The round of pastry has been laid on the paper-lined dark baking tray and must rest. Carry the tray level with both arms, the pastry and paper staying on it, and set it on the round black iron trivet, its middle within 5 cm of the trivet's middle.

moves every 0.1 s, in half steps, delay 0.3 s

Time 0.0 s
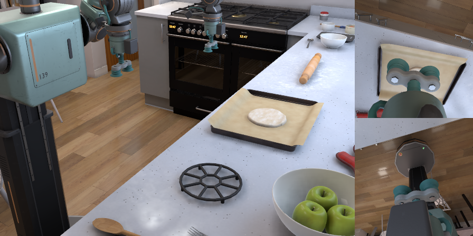C527 R464588500500600500449500414040e399513470 L531600593500600499552501585040e462507588

hold
R500504500 L500504500
R500512500e500512500 L500512500e500512500
R500524500e500526500 L500524500e498526500
R500536500e500538500 L500536500e498538500
R500546500e500544498 L500546500e502542500
R500552500e503546497 L500552500e504546499
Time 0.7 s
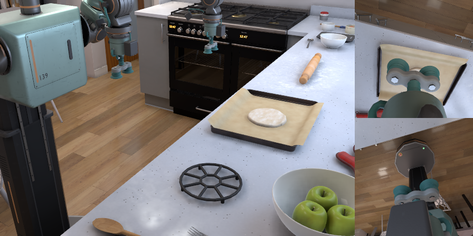C527 R464590500500600500449500414040e399514470 L531602593500600499552501585040e463508587

R500550500e502544498 L500548500e505544497
R500540500e500540500 L500540500e500540500
R498536500e498540500 L498538500e498540502
R498540500e500542500 L498542500e500542500
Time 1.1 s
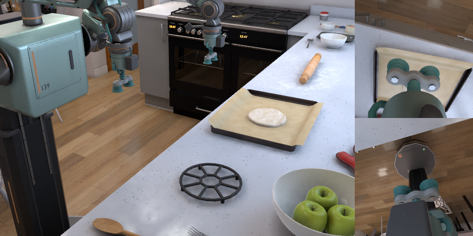C527 R464600500500600500449500414040e399523470 L531612593500600499552501585040e463517587

R500540500e500540502 L500540500e500542500
R500540500e500540502 L500538500e500540500
R500540500e500540500 L500538500e498540500
R500542500e500542500 L500542500e500542500
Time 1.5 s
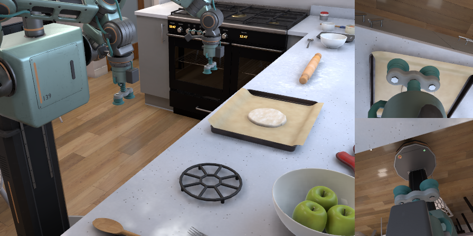C527 R463608500500600500449500414040e399532470 L531620593500600499552501585040e463526587

R500542500e500542500 L500542500e500542500
R500540500e500542500 L500540500e500540500
R500540500e500540500 L500540500e500540500
R500540500e500540500 L500540500e500540500
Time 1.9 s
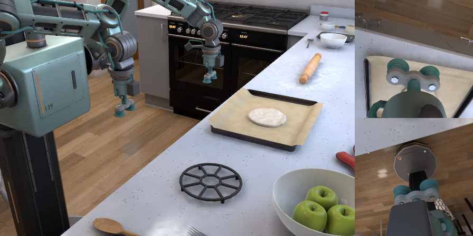C527 R464618500500600500449500414040e399541470 L531630593500600499552501585040e463535587

R498532500e498538502 L498532500e496538501
R498520500e495530505 L498520500e493530503
R500508502 L500508500
R500502502
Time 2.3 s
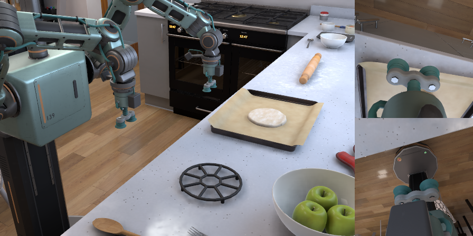C527 R464627500500600500449500414040e400550470 L531639593500600499552501585040e463544587

hold
hold
hold
hold
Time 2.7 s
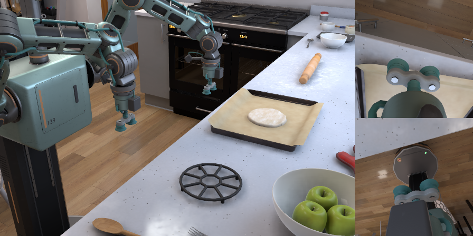C527 R464628500500600500449500414040e399554470 L531640593500600499552501585040e462548587

Re509514488
R500500500e520528474
Re525536471
Re523534476
R504500499496498499500e519524490 L502498502501502496500
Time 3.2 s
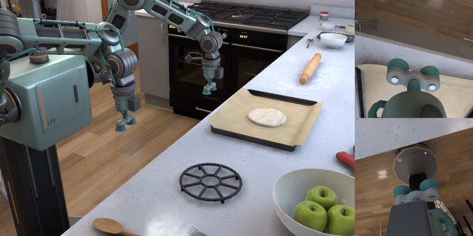C527 R464628500500600500449500414040e400555469 L531641593500600499552501585040e462548587

R508498502493492496500e516508503 L507496506502506492500
R516500503487486493500 L512494509503510488500
R526500503484482490500 L518492512505514485500
R536498506480478488500 L525488516507516479500
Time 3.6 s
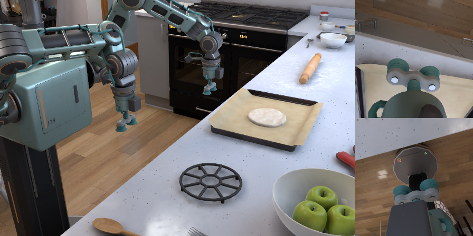C527 R464629500500600500449500414040e404561464 L531641593501600499552500585040e462548587

R543496507476474487500 L533486517507518477500
R552496507476474487500 L540484523507520475500
R558496508476474487500 L546484526507520475500
R561498509476474487500 L549484527507520475500
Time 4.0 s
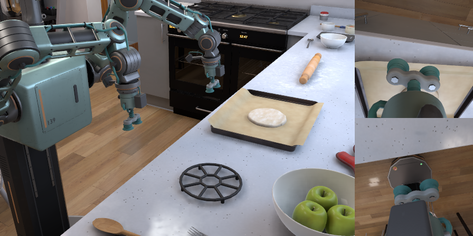C527 R469628501508599488460492408040e407560470 L535639595513599502560491580040e460548584

R563496511476474487500 L549484527507520477500
R565496512477474485500 L551484529507520477500
R563496513477472485500 L551486529507518475500
R563496513476474487500 L551488529507518475500
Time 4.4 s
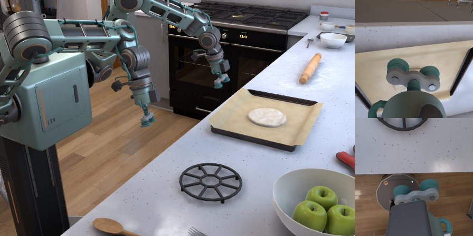C527 R481628503521594474478478405040e412558482 L545635600531595503568475569040e461549582

R563498511476474487500 L549490529505520475500
R563498513477474485500 L551490529505520475500
R562498515477474485500 L551492529507518477500
R562498515477474485500e520518529 L551492529507520475500
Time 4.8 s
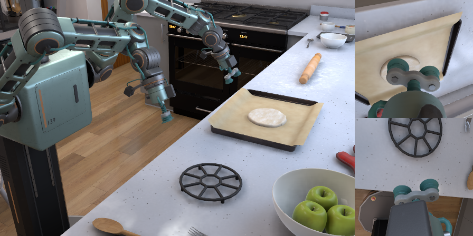C527 R495627505536586463494463407040e417558493 L556632607548588502571459557040e465550584

R562500515478472487500e522522523 L551494529507520475500
R562502517476472487500e526528514 L551496529507520475500
R561500519477474485500e532536505 L551498529507520477500
R561502521477474485500e530538502 L553500530507518477500
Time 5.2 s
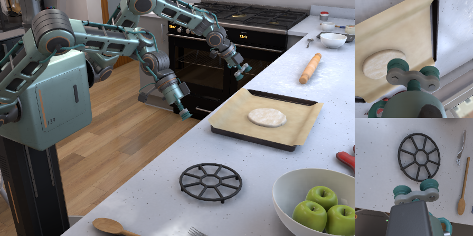C527 R509626508552574457507447416040e421561501 L567630613563577498570444545040e471552589

R561504521476474487500e528538504 L551502527505518475500
R560504525476472487500e529540500 L551502527505520475500
R558506527476472487500e527540498 L551504529507520475500
R555510530477474485500e524540501 L551506529507520475500
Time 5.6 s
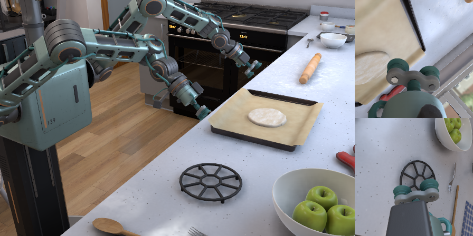C527 R523627512567561458516432429040e427568503 L579630620575565491564430531040e478556597

R555512530477474485500e523542499 L551510527507520477500
R552516534478472487500e524546493 L549514527505520477500
R547522537478472487500e521542496 L550518525505520475500
R539530537476472487500e520542494 L548522523507520475500
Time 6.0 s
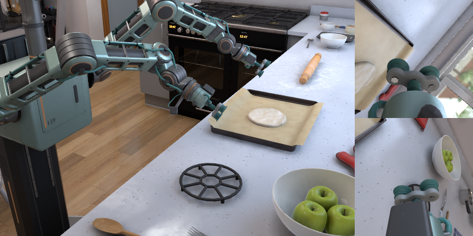C527 R536628518580546463522419446040e433577504 L591631626584551482554418519040e487563607

R531534535476472487500e517542485 L542524521507520475500
R522536531479474485500e515542477 L535528518505520477500
R515538526479474485500e512538474 L530530513505520477500
R512536521478474487500e507530475 L521532507505518477500
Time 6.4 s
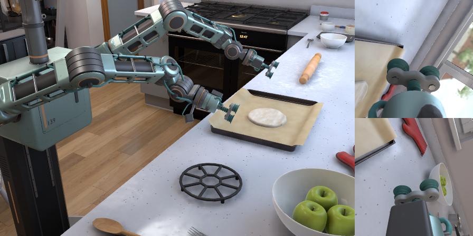C527 R546632526591532473523409466040e438587503 L602634631589536471540409508040e497576619

R507534516478474489500e505522478 L514532501505518477500
R504530511482478490500e504522480 L508528500504516480500
R503526507488484491500e504522482 L502524498503512486500
R501520504491490494500e504520489 L501520496502508490500
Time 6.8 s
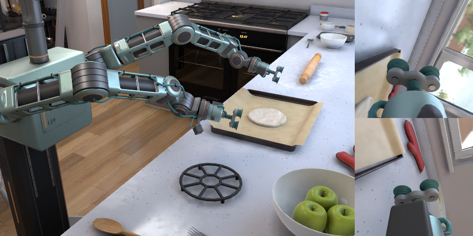C527 R550639532597521485518403483040e441595499 L608640635589524461526403500040e503592629

R499516504495492497500e506516493 L499514496501504494500
R501510504e502514492 L498508498
R500506502e502512492 L498504500
Re501508494 L498502500
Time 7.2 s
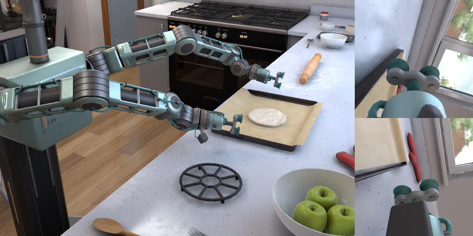C527 R551645534599513496513401498040e442600496 L610646635587514453513401495040e505603634

hold
hold
R500500500 L500500500
R500504500 L500504500
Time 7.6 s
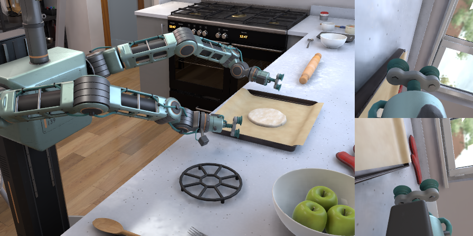C527 R551648535599512499512401500040e442602494 L610648635587512452511401494040e506604634

R500510500 L500510500
R500512498 L500512500
R500512500 L498512500
R500510500 L498512500
R498510500 L500510498
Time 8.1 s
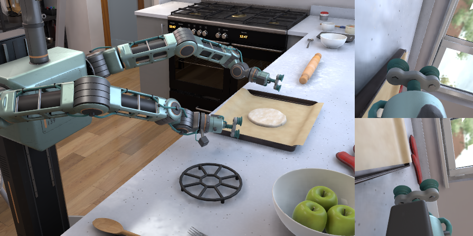C527 R551649535599512499512401500040e442603494 L610649635587512452511401494040e506605634

R498512500 L500510500
R500512500 L498510500
R500510500e503512497 L498510500
R500510500e502516492 L500510500
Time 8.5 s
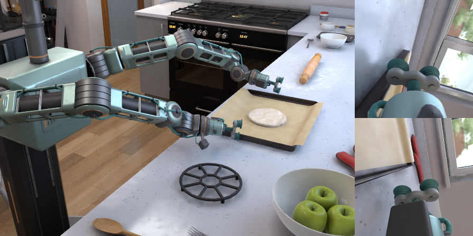C527 R551651535599512499512401500040e442604495 L610651634587512452511401494040e506607634

R498512498e502516492 L500512500
R498512500e501514494 L500512498
R500500500 L500500500
hold
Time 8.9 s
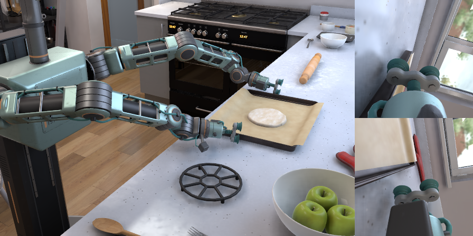C527 R551654535599512499512401500040e443607494 L610654635587512452511401494040e506609634

hold
hold
hold
hold
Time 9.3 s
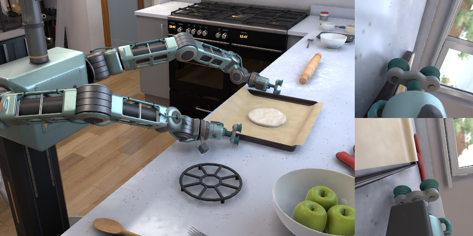C527 R551654535599512499512401500040e443608493 L610654635587512452511401494040e506609634

hold
R500502500
R500506500
R500510500
R500510500
R500500500
hold
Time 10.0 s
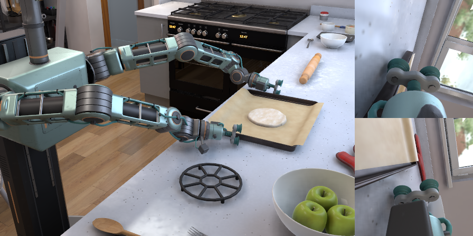C527 R551655535599512499512401500040e443608494 L610654635587512452511401494040e506609634

hold
hold
R498500500
hold
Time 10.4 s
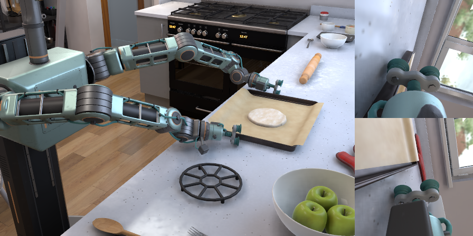C527 R551655535599512499512401500040e443608494 L610654635587512452511401494040e506609634

R500500500
R501498504 L498498498
R503496513 L495496495
R504496519 L491496492
R506498522e504514511 L490496490
